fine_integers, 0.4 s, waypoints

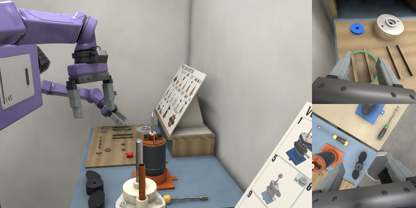R 413 -146 335, 13 -11 -98, -63 -77 0, 94. L 366 578 59, 76 -13 -64, -17 -99 0, 59. Base. Camera 598 -827 535, -3 97 -26, 100 3 0
41314,-14619,33523,28893,-10329,2540,9400,36558,57825,5903,27735,-2341,12954,5899,0,0,0

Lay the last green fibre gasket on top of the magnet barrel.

41323,-14642,33519,28895,-10330,2540,9400,36457,57783,3753,27749,-2350,12947,5899,1,-3,2
